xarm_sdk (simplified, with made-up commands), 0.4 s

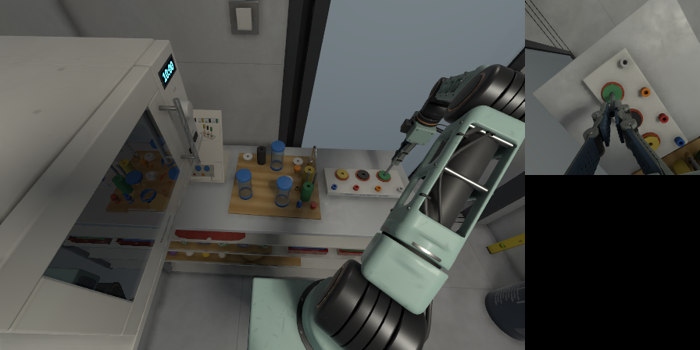R 569 -347 143, 0 1 -100, -93 36 0, 8. Base. Camera -6 139 760, 61 3 -79, 5 -100 0
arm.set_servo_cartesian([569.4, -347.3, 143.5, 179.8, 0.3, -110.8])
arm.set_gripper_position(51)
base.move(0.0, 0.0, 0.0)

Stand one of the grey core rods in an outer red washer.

arm.set_servo_cartesian([569.4, -347.3, 142.5, 179.7, 0.3, -110.8])
arm.set_gripper_position(176)
base.move(-0.2, 0.1, 0.0)
